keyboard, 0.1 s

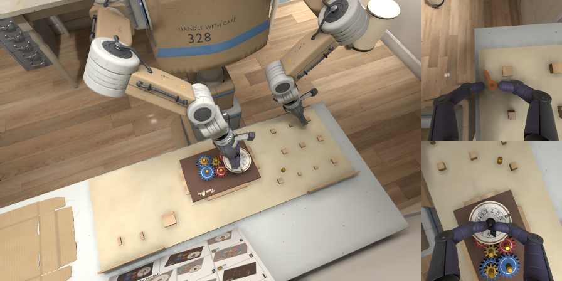R 80 748 309, 37 93 -3, -5 -2 -100, 10, tips 0 -15 131, 0 11 131. L 337 809 514, 48 86 17, 32 0 -95, 22, tips 0 19 130, 0 -19 130. Base. Camera 1651, -2 90 44, 100 2 0

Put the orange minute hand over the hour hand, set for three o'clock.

R> f4 x10 L> f1 x8 index 0 2 0
